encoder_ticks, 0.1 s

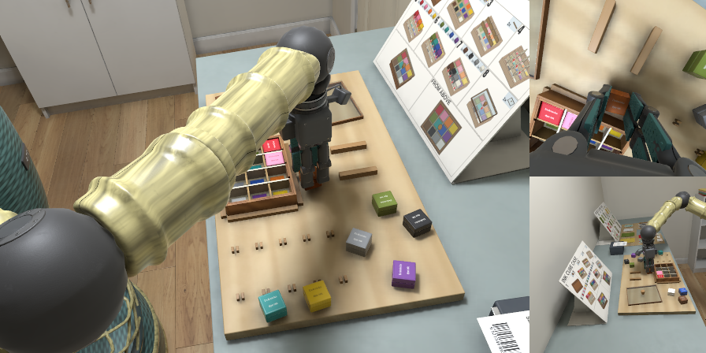R joints 127 49 55 107 111 79 49, 711 -264 59, 0 0 -100, 0 -100 0, 32. Torso joints 443. Camera 499 -866 691, 15 69 -71, 95 -30 -10
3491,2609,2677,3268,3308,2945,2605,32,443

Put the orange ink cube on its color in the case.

3492,2608,2677,3266,3310,2947,2604,22,443
